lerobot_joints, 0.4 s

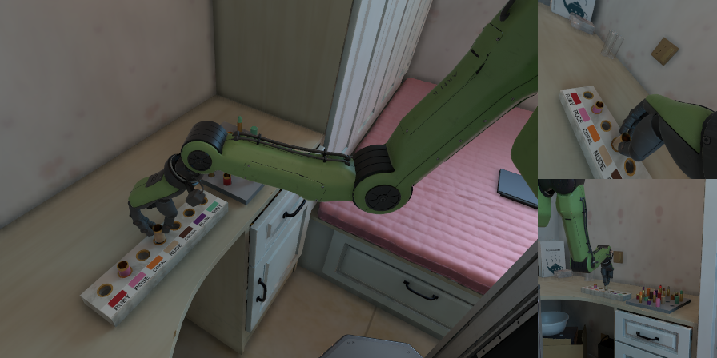R joints 21 -2 80 -64 -4, 605 -129 72, 0 0 -100, 100 7 0, 12, tips 15 32 124, 24 59 126, 7 60 125, -10 42 56. Torso joints 767. Camera 370 276 601, 5 -74 -67, -99 -12 6
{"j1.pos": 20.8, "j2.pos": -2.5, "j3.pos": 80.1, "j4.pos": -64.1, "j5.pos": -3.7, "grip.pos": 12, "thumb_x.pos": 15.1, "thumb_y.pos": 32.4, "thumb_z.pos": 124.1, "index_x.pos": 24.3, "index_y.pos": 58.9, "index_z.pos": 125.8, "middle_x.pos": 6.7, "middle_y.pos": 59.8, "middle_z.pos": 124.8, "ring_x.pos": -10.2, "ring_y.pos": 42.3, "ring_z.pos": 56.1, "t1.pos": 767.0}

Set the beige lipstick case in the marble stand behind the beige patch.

{"j1.pos": 21.1, "j2.pos": -2.3, "j3.pos": 78.2, "j4.pos": -62.5, "j5.pos": -3.6, "grip.pos": 0, "thumb_x.pos": 17.5, "thumb_y.pos": 44.4, "thumb_z.pos": 120.4, "index_x.pos": 22.7, "index_y.pos": 52.3, "index_z.pos": 123.5, "middle_x.pos": 6.3, "middle_y.pos": 55.0, "middle_z.pos": 122.8, "ring_x.pos": -10.2, "ring_y.pos": 43.3, "ring_z.pos": 56.1, "t1.pos": 767.0}
